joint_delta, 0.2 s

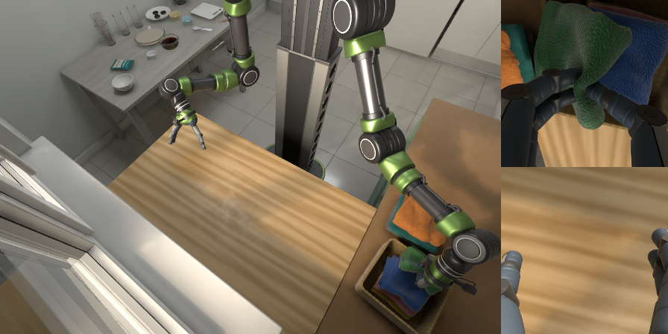R joints 27 -9 117 53 -112 51, 449 -254 953, 50 17 -85, 33 -94 0, 126, tips 0 -75 146, 12 74 147, -12 74 147. L joints 56 35 65 25 -87 117, 433 710 952, -20 3 -98, 97 -13 -20, 4, tips 0 9 143, 12 -11 145, -12 -12 145. Torso joints 707. Base. Camera 820 407 1833, -40 -35 -85, -57 82 -7

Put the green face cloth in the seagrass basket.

Rt500500500i500499500m500499500 L499498487530533495496t500484492i500514494m500513494 B500500500
